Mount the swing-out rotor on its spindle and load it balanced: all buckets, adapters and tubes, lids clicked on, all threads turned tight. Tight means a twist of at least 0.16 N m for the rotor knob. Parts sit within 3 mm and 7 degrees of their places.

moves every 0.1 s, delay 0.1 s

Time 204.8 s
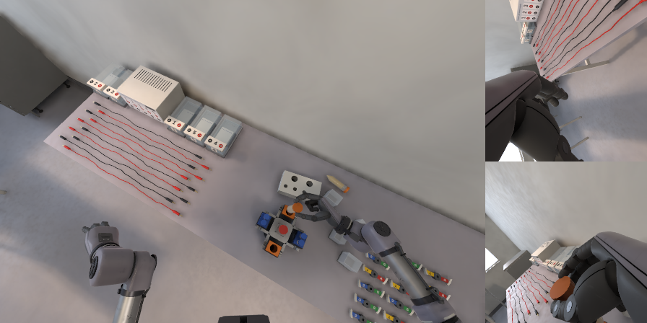C569 R551669273403525500498493600027t515525624i522569625m505566625r488542556l472540552e617620181 L389661242432564465523473407096t515512623i526395624m505394625r484394622l460398603e425632157

hold
R499502500498499499500
R499504499496499499500
R498510499497500499500
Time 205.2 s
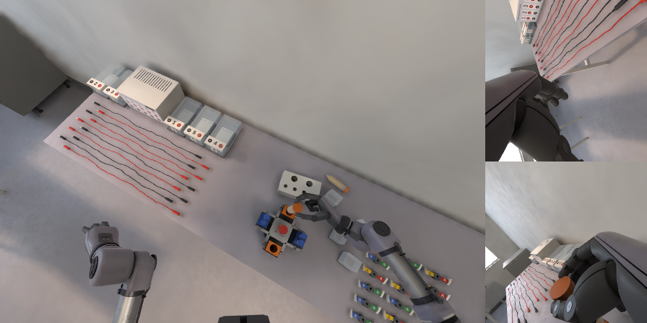C569 R551670273403526499497495600027t515525624i522569625m505566625r488542556l472540552e617620181 L389661242432564465523473407096t515512623i526395624m505394625r484394622l460398603e425632157

R499516499
R500521500
R500523501
R500527500
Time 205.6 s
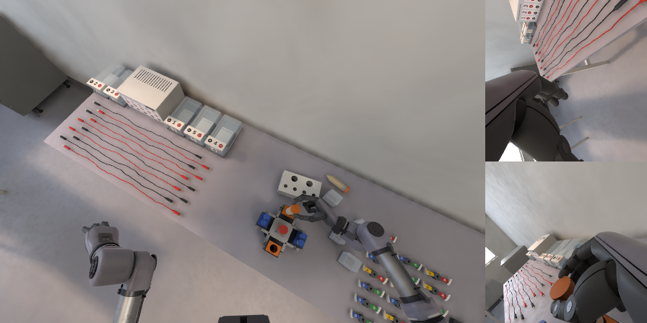C569 R551677273404526498498497600027t515525624i522569625m505566625r488542556l472540552e612625180 L389661242431564465523473407096t515512623i526395624m505394625r484394622l460398603e425632157

R500530500
R500528500
R500524500
R500519500
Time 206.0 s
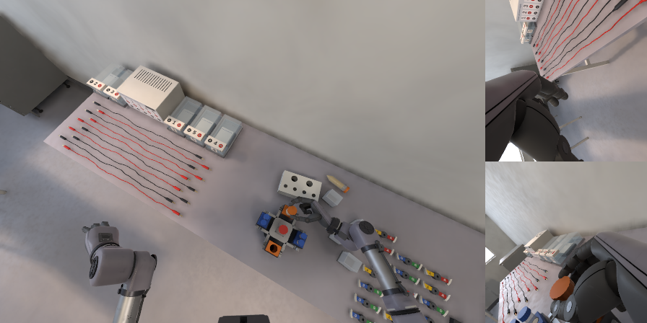C569 R550688272403526498498497600027t515525624i522569625m505566625r488542556l472540552e604632182 L389661242431564465523473407096t515512623i526395624m505394625r484394622l460398603e425632157

R500514500
R500507500
R501503500
hold
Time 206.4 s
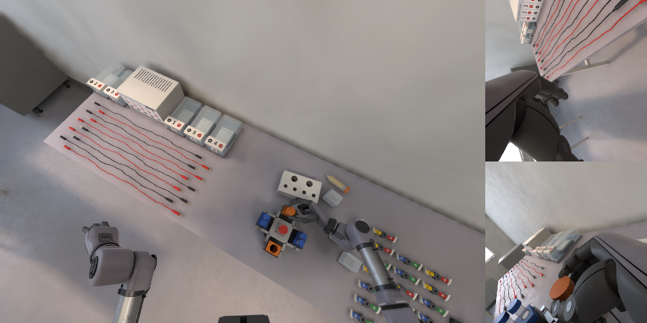C569 R550693272404526498497497600027t515525624i522569625m505566625r488542556l472540552e600635184 L389661242432564465523473407096t515512623i526395624m505394625r484394622l460398603e425632157

Rt500519495m500491497r500501500l500501499
Rt500517495i499492498m500492497
Rt500507498i500497499m500497499
Rt501500500i500501500m500501500r500499500l500499501
Rt500499500
hold
Rt500499500i500501500m500501500
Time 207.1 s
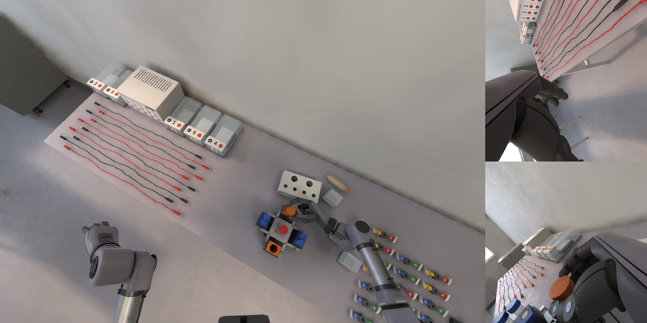C569 R551693272404526498497497600030t516524624i523571625m505568626r488542556l472540552e600635184 L389661242432564465523473407096t515512623i526395624m505394625r484394622l460398603e425632157

Rt500498500i500502500m500502500
Rt500494500i501506500m500507500r500499502l500500501
Rt499495500r500499505l500499504
Rt499497500i500502500r500498506l500498505
